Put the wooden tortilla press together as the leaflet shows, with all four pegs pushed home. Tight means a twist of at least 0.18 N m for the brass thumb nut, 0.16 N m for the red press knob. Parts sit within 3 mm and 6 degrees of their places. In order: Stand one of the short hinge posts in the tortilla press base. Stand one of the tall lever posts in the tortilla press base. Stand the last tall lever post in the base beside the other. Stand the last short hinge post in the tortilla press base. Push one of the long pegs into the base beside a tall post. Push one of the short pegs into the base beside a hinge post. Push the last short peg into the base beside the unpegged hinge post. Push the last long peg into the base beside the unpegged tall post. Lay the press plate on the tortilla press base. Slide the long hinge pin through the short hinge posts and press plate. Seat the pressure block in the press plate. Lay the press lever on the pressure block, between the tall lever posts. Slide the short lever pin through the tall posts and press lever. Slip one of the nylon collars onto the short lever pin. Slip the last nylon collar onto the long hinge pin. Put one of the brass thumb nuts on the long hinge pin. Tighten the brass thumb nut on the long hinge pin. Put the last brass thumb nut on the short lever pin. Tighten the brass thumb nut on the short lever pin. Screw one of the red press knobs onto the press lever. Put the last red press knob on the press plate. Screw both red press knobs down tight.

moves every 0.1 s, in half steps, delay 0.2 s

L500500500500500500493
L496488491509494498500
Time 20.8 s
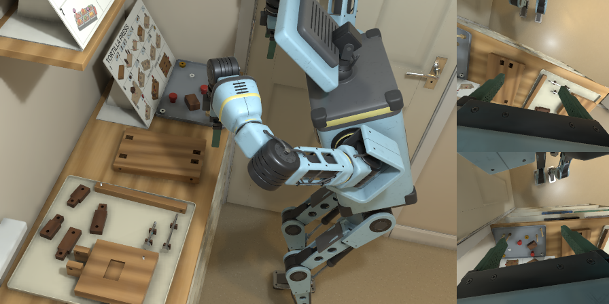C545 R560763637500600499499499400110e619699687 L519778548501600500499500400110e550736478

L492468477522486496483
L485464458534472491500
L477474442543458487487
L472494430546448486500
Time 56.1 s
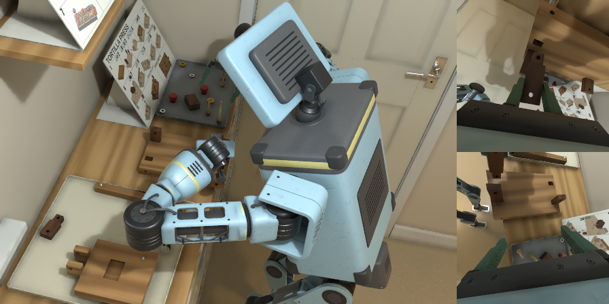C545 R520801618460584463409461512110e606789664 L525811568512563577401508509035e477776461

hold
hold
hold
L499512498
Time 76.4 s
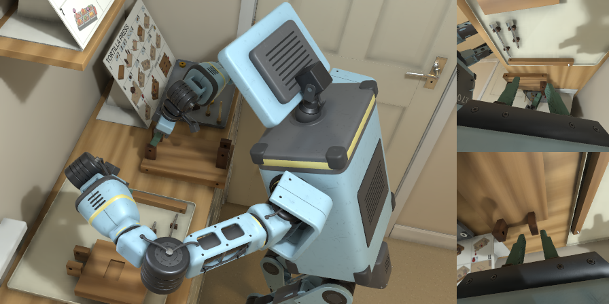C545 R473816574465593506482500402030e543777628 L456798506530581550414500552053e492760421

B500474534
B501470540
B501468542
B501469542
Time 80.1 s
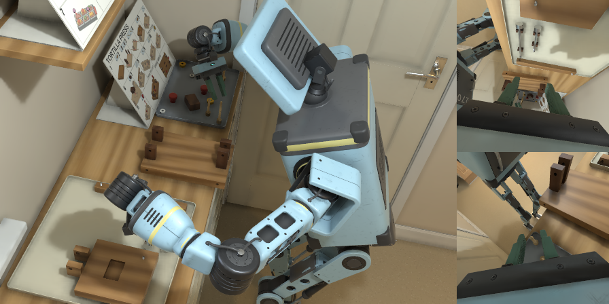C545 R525815631539574445418500442030e575786686 L473797495516581556404500528053e529760423

R513546499
R506546502500500500487
R502530501
R501510498500500500478
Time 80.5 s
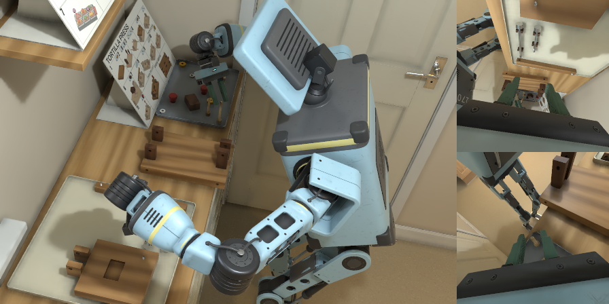C545 R527822631538574444418499443030e578787687 L473797495516581556404500528053e529761423

R501502498
R501502498
hold
hold
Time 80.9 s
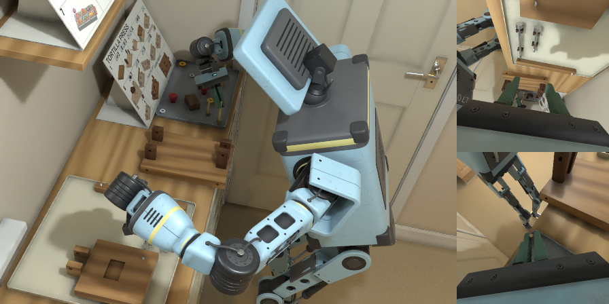C545 R527825631538574444418499443007e579789687 L473797495516581556404500528053e529761423

R501478498 L502502513509514507500
R499452496498500501500 L508504529517528513497
R486432477489496503500 L511504543524538517500
R474424453475492501500 L512506551529544523500
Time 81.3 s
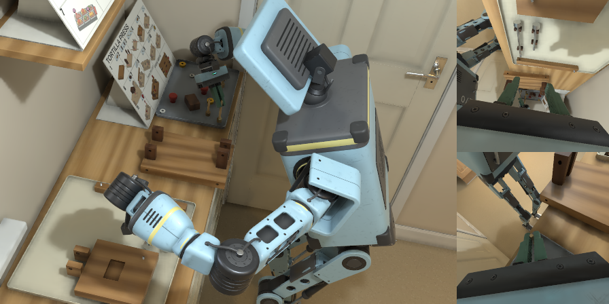C545 R527822630538574444418499443007e578788687 L474798497518580558406495535053e529761423

R458430430462490504500 L514506554532546526500
R446442412450488507500e438520464 L514506554535546529497
R442448405447490510500 L514506554535544529500
R442448405447492512500 L514504554537542529500
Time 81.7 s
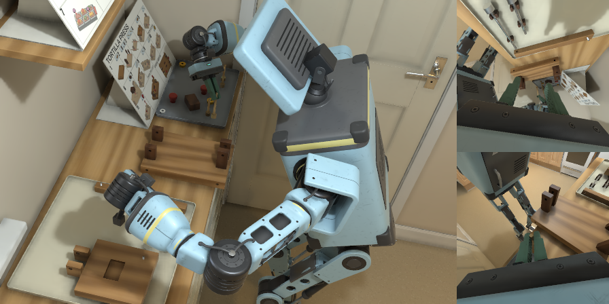C545 R520807618540561432422483440007e571788684 L477799509526569567426469560047e526765426

R443448407446496514500 L514504552539540532500
R443448409446498514500 L514504552540538534497
R451456422455500512500 L514504552540534534500
R463468442466502509500 L512506553542532535500
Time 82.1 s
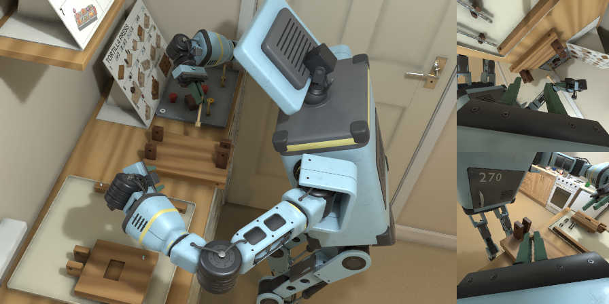C545 R507795598539533414428453449007e556795673 L480800521534555576458437565044e522771429

R480480469481502507500 L514504554542530535500
L514504552543528537497e485534525
R500500500 L514504552545526538500
L512506551545524538500
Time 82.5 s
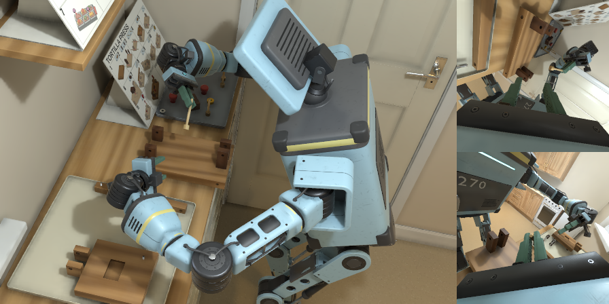C545 R500789587538517409432439460007e549800663 L483801532541540582492412546041e518780434

L512504551545520538500
L512504551547518538497
L513504549547516540500
L513504549547514540500
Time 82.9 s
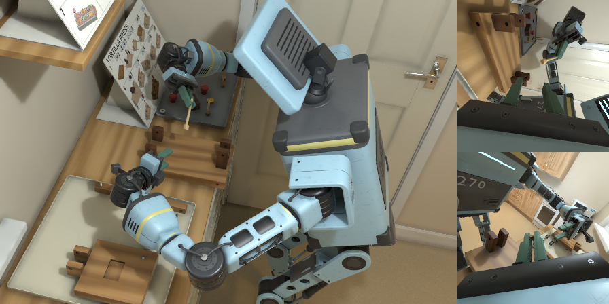C545 R500789587538517409432439460007e549801663 L486802542546525585522404516041e515789441

R500500500498500499500 L514504552549510539500
L512504551549508539497
L513504549549506539500
L514504548550502537500
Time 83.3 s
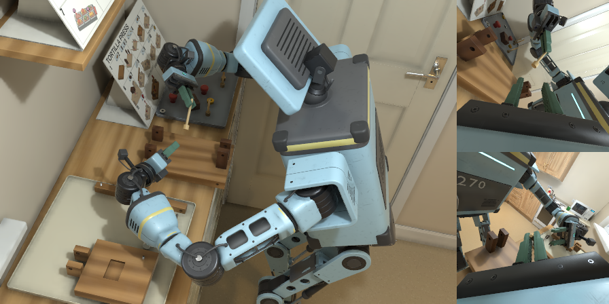C545 R500789587538516409432439461007e549801663 L489803555550505586553419474035e514801450

L511504541543500533500
L506502531532500526500
L503500518517500513500
hold
